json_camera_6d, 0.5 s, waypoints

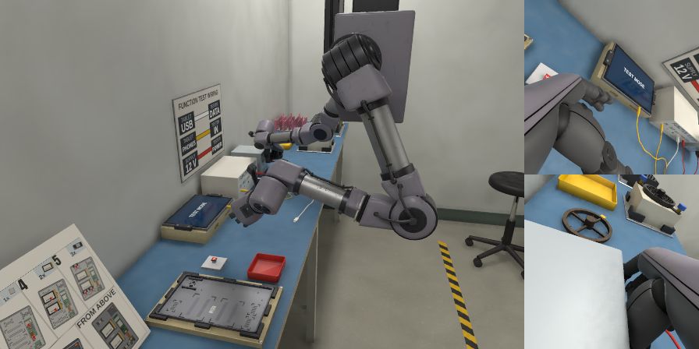R 37 -58 1864, -13 90 41, 58 -26 77, 0, tips 11 38 107, 22 55 109, 5 45 63, -12 42 56, -28 40 51. L -31 71 1107, 24 -12 96, 80 -53 -27, 96, tips 15 12 123, 26 -105 124, 5 -106 125, -16 -106 122, -40 -102 103. Base. Camera 1440, -3 -94 -35
{"right": {"position": [0.037, -0.058, 1.864], "rotation": [-0.802, -0.338, 0.492, 0.582, -0.265, 0.769], "gripper": 0.000, "thumb": [0.011, 0.038, 0.107], "index": [0.022, 0.055, 0.109], "middle": [0.005, 0.045, 0.063], "ring": [-0.012, 0.042, 0.056], "little": [-0.028, 0.040, 0.051]}, "left": {"position": [-0.031, 0.071, 1.107], "rotation": [-0.546, -0.838, 0.027, 0.803, -0.532, -0.268], "gripper": 0.096, "thumb": [0.015, 0.012, 0.123], "index": [0.026, -0.105, 0.124], "middle": [0.005, -0.106, 0.125], "ring": [-0.016, -0.106, 0.122], "little": [-0.040, -0.102, 0.103]}, "base": [0.000, 0.000, 0.000]}

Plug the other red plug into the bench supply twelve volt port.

{"right": {"position": [0.024, -0.062, 1.863], "rotation": [-0.804, -0.344, 0.485, 0.579, -0.263, 0.772], "gripper": 0.000, "thumb": [0.018, 0.054, 0.097], "index": [0.021, 0.037, 0.096], "middle": [0.005, 0.045, 0.064], "ring": [-0.012, 0.043, 0.056], "little": [-0.028, 0.040, 0.051]}, "left": {"position": [-0.034, 0.070, 1.108], "rotation": [-0.544, -0.839, 0.027, 0.805, -0.530, -0.267], "gripper": 0.096, "thumb": [0.015, 0.012, 0.123], "index": [0.026, -0.105, 0.124], "middle": [0.005, -0.106, 0.125], "ring": [-0.016, -0.106, 0.122], "little": [-0.040, -0.102, 0.103]}, "base": [0.000, 0.000, 0.000]}
